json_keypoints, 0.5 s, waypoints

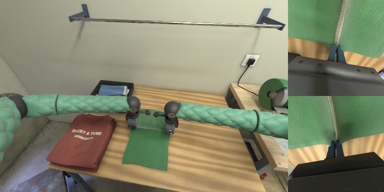R 606 -147 830, 1 0 -100, 99 -15 1, 4. L 642 60 831, 2 0 -100, -99 14 -2, 4. Base. Head 0 41. Camera 149 -1 1532, 75 0 -66, 0 -100 0
{"right": {"points": [604.1, -146.1, 950.1, 593.8, -144.9, 829.9, 617.8, -148.5, 830.3]}, "left": {"points": [640.0, 60.5, 951.3, 629.8, 61.8, 831.1, 654.0, 58.4, 831.5]}, "base": [0.0, 0.0, 0.000], "head": [0.002, 0.716]}

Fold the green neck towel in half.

{"right": {"points": [616.6, -143.7, 1028.5, 614.3, -143.7, 908.1, 634.0, -146.7, 909.4]}, "left": {"points": [645.2, 63.3, 1028.9, 643.2, 63.7, 908.5, 663.0, 60.9, 909.9]}, "head": [0.005, 0.717]}
